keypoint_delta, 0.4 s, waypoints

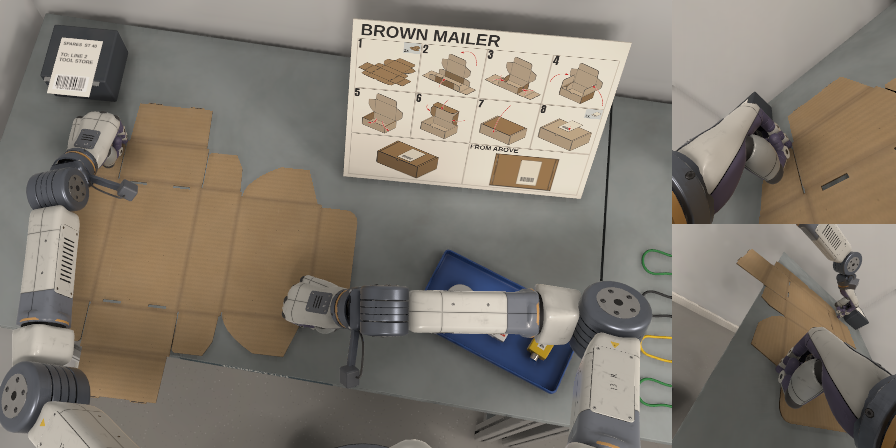R -67 1232 264, -10 99 3, -95 -11 29, 0, tips 21 44 80, 17 47 124, 6 44 74, -10 40 66, -22 38 60. L -403 1234 600, 6 94 34, -16 34 -93, 0, tips 21 -44 80, 17 -49 125, 6 -44 75, -10 -40 66, -22 -38 60. Camera 1245, -1 94 33, 100 1 0

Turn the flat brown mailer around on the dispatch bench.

R510502542500501501502501506t500501500i499503501m500500500r500500500l500500500 L438502451500500500500500500t500500500i500503499m500500500r500500500l500500500
